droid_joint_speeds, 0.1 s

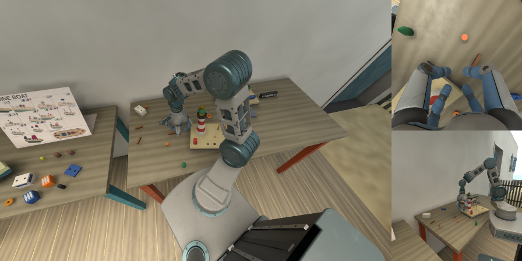R joints 71 -85 16 119 1 46 49, 442 -80 108, 0 -1 -100, 82 -58 0, 42, tips 0 -30 157, 31 0 157, 0 31 157, -30 0 157. Torso joints 590. Base. Head -35 54. Camera 1 122 752, 48 -34 -81, -58 -82 0

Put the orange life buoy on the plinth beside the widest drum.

[-0.51, 0.74, 0.45, -0.66, 0.00, 0.21, -0.23, 0.74, 0.000, 0.000, 0.000, 0.000, 0.000, 0.000, 0.000, 0.000, 0.000, 0.000, 0.000, 0.000, -0.017, 0.000, 0.000, 0.00, 0.00, 0.00]
